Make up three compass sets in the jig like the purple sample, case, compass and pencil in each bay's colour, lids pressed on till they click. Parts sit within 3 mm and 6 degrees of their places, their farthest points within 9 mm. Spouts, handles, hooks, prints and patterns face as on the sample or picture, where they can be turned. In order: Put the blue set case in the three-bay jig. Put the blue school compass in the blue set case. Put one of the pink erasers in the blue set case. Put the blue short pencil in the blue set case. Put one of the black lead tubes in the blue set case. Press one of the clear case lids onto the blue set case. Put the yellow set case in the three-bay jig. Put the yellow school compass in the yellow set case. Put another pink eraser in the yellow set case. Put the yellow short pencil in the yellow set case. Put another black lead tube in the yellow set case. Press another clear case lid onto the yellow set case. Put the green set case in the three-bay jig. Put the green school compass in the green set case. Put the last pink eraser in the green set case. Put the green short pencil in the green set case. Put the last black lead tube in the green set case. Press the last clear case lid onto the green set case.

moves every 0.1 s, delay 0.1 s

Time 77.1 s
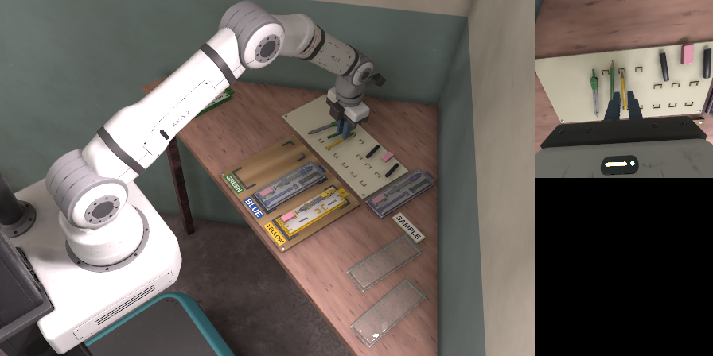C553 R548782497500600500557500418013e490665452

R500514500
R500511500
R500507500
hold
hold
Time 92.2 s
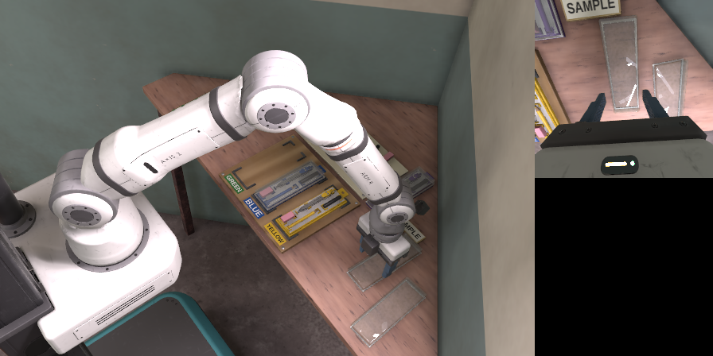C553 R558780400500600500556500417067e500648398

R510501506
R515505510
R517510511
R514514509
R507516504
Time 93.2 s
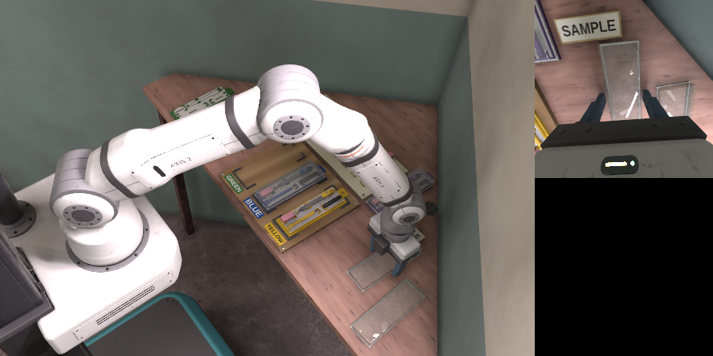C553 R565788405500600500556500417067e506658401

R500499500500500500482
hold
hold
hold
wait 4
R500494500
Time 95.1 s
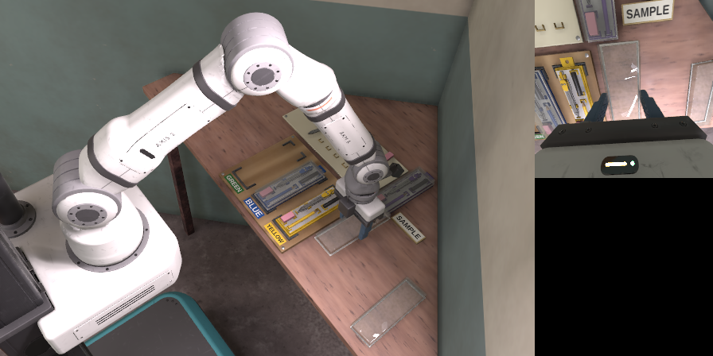C553 R545775422501600500557499418057e494641410

R459503535
R465505530
R472507523
R483506514
R491504507
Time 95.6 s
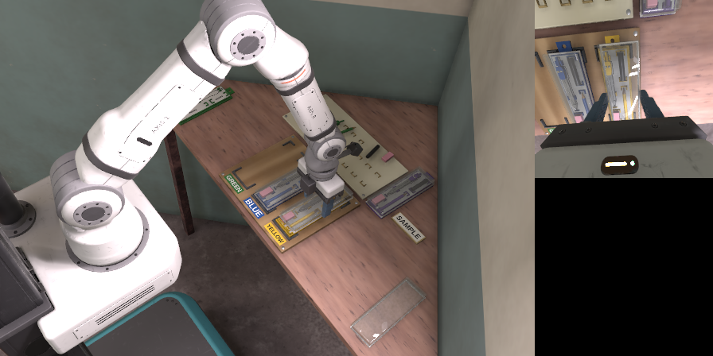C553 R527777438500600500557500418057e486637422

R497502502
hold
R500500500
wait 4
R500504500
R499508500
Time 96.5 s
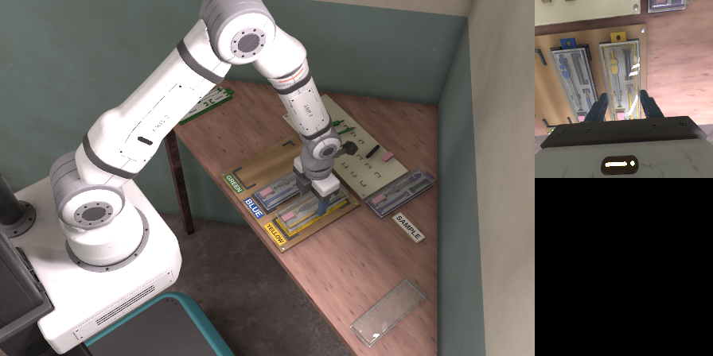C553 R525778439500600500557500418057e486637423

R499509500
R500507500
R500505500
R500504500
R500503500
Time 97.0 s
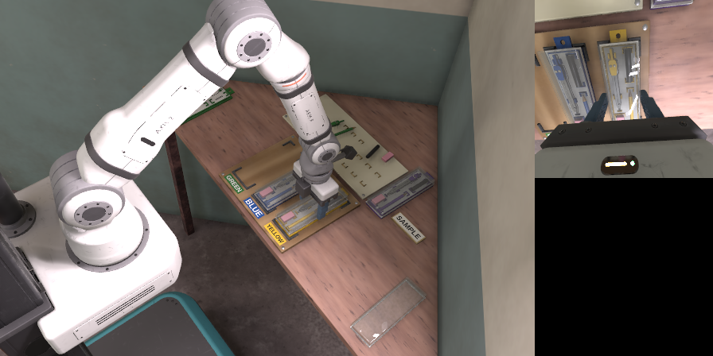C553 R525782439500600500557500418057e488640424

R500502500
R500501500
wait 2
R500502500
R500504500
R500506500
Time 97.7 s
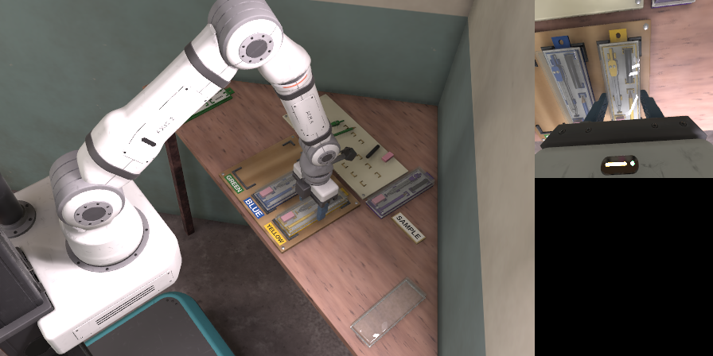C553 R525783439500600500557500418057e489640425

R500508500
R500510500
R500511500
hold
hold
R500506500
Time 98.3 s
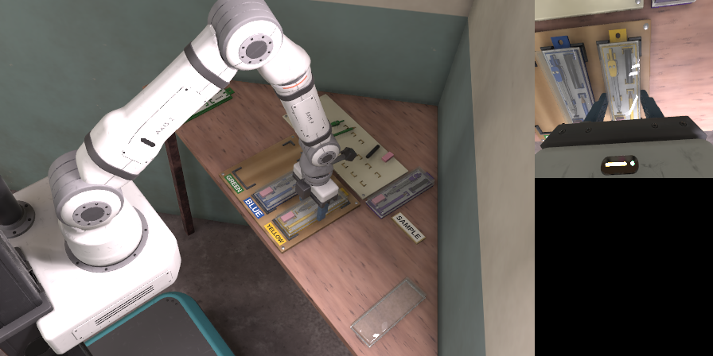C553 R525784439500600500557500418057e489641425

R499501500500500500510
R499500500500500500508
hold
hold
hold
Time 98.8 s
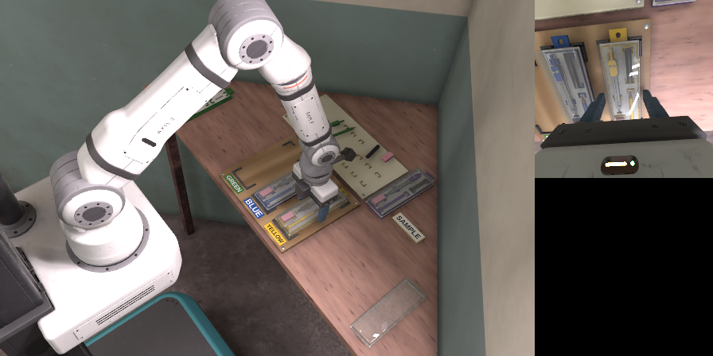C553 R525784439500600500557500418067e489641425

R500495500
R500490500
R500484500
R498481502
R492482510
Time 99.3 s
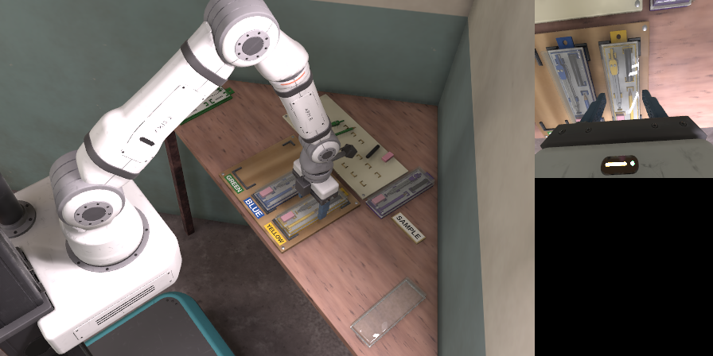C553 R525780439500600500557500418065e487638424

R484487519500499500503
R476493530
R470497538
R467499542
R466500543
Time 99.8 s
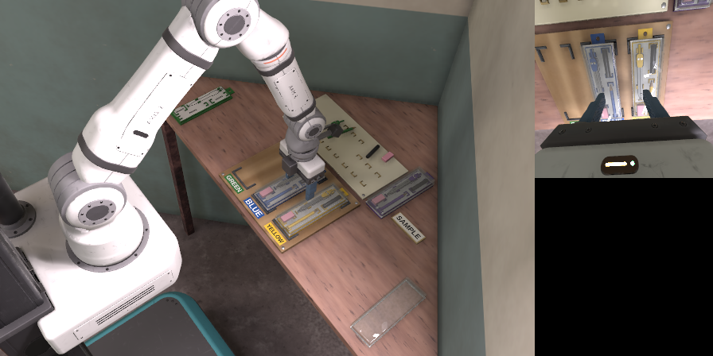C553 R516774450500600500558500418068e479633430

R465500543500499500500
R465500543
R466500543
R466500543
R466500543
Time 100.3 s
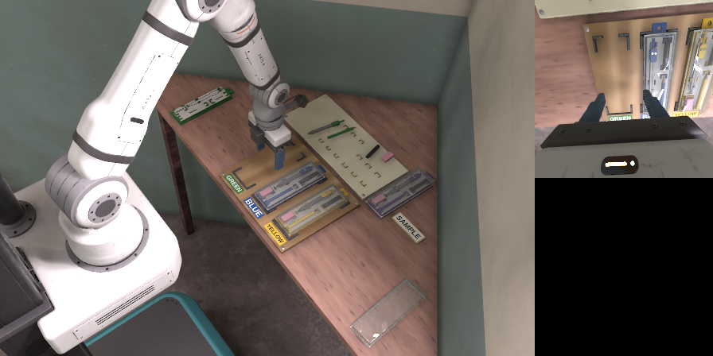C553 R498774473501600500558499419068e467633444

R465500544500499501500
R466500544
R466500543
R466500543
R466500544501499500500
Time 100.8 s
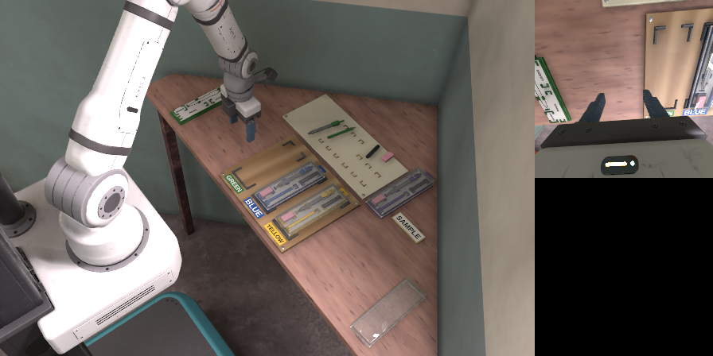C553 R480774496500600499559499419068e455635457

R466500544
R466501543
R466503542
R467506541
R472510535500499500500
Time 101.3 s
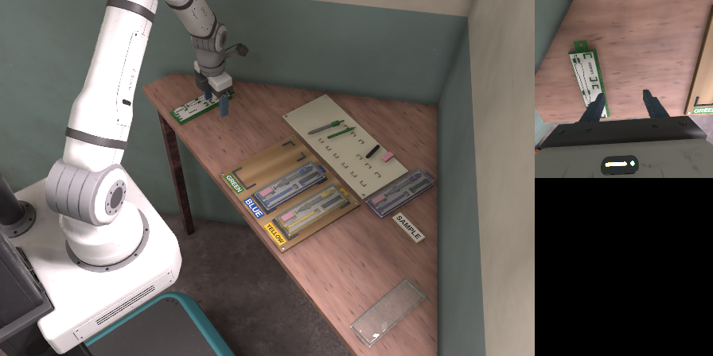C553 R462775519500600500560500420068e443640468

R479513527
R487512518
R493508510
R497504503
hold
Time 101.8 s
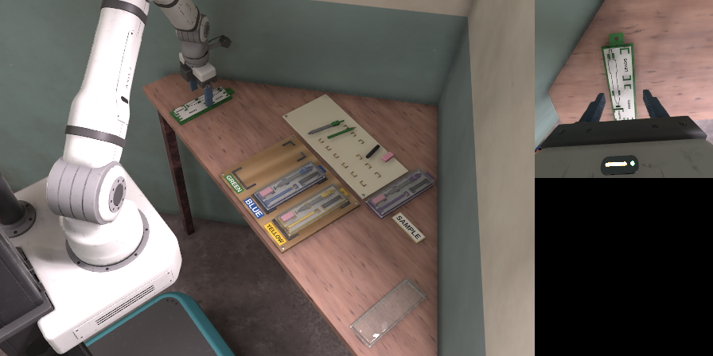C553 R452780531500600499560499420068e437648476

hold
hold
hold
R499505500
R499511500
R499516500
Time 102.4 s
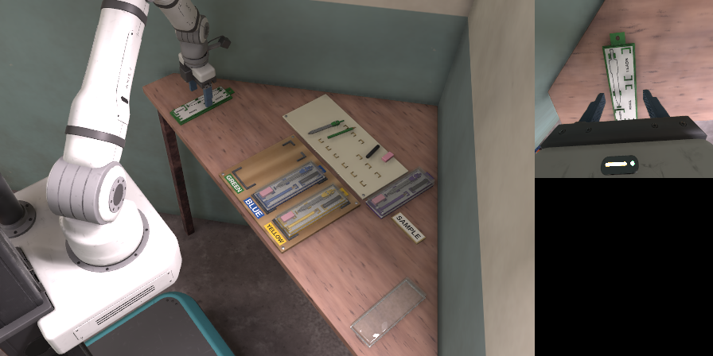C553 R451781531500600500560500420068e437649477

R499517500
R499514500
R500509500
R500504500
hold
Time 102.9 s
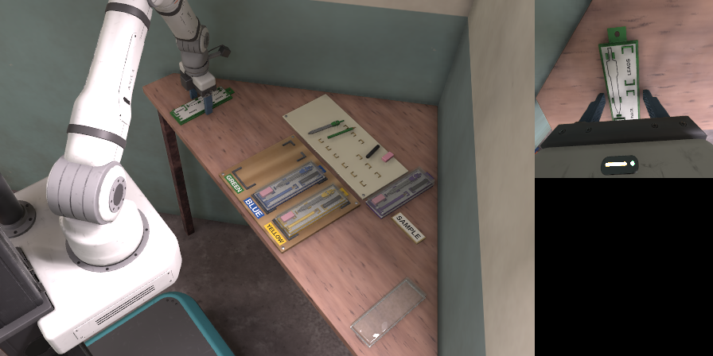C553 R451788531500600500560500420068e438654480

hold
R500499500500499500484
hold
hold
R500500500
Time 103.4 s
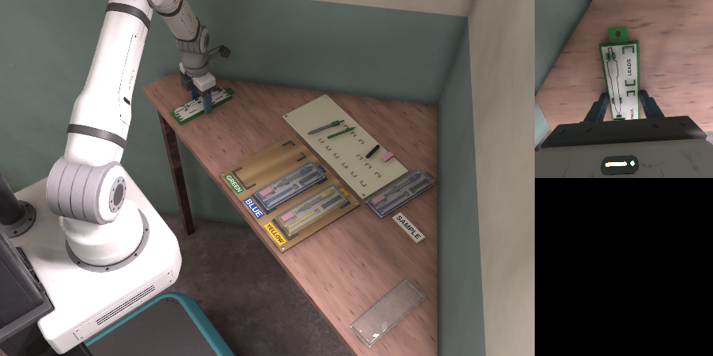C553 R451789531500600500561500421058e438654480

hold
R500500500500501500494
hold
R500500500500500500500
hold
R500499500
R500493500
R500485500
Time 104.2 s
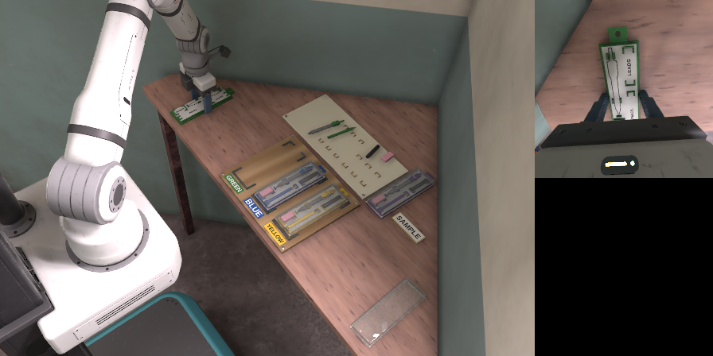C553 R451788532500600500561500421057e438654480

R501476498
R504472493
R512474483
R520480472500501500500
R527489461
